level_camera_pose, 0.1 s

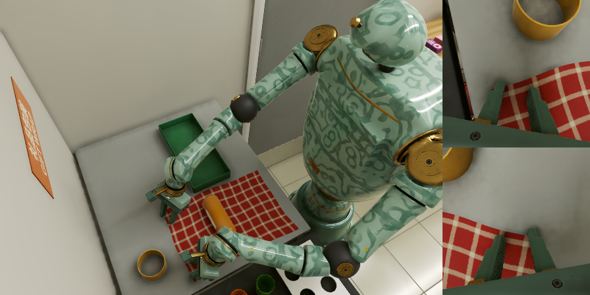R -166 1010 490, -24 93 -29, -79 -1 62, 32. L -71 1010 321, -46 89 -2, -3 0 100, 32. Base. Camera 1026, 1 79 61, 100 -1 0
R458753373476593471421499562032 L482752330454589498497500600032 B500500500

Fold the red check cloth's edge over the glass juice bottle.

R460753372476593471421499561022 L482753332454589498497500600022
